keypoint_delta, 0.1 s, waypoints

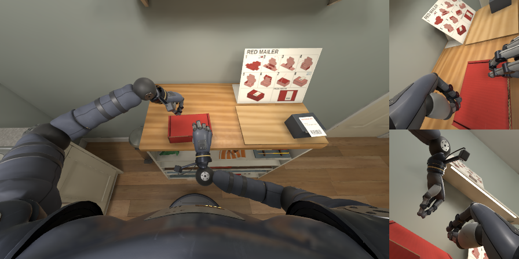R 8 488 337, -7 38 92, -3 -93 38, 0, tips 15 41 124, 24 50 125, 7 50 125, -10 41 61, -21 40 55. L -81 485 411, 0 100 0, -69 0 -72, 0, tips 15 -42 124, 23 -50 125, 6 -50 125, -10 -41 60, -22 -41 54. Base. Head 0 57. Camera 1495, 0 84 54, 100 0 0

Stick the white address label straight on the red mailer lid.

R533483500501515493500484506t500487501i500513501m500515500r500498504l500499504 L501501500501499500500499500t500497499i500501500m500501500r500500499l500500500 B500500500
